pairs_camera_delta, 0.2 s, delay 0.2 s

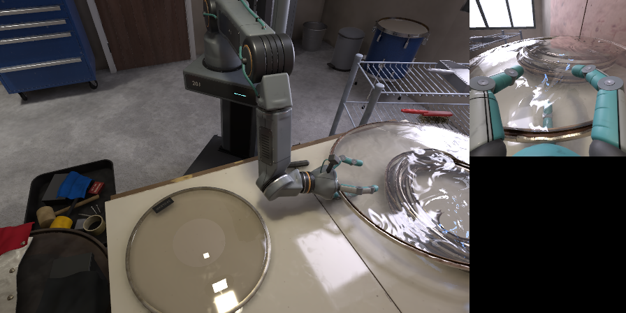R 354 70 761, 99 0 14, 4 96 -26, 86, tips 0 -51 146, 45 25 146, -44 25 147. Camera 655, 1 -71 -71

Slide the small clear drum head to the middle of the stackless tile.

position x=-59 y=+3 z=-6 grip=-1 thumb thumb_x=+0 thumb_y=-1 thumb_z=+0 index index_x=+0 index_y=+1 index_z=+0 middle middle_x=+0 middle_y=+0 middle_z=-1
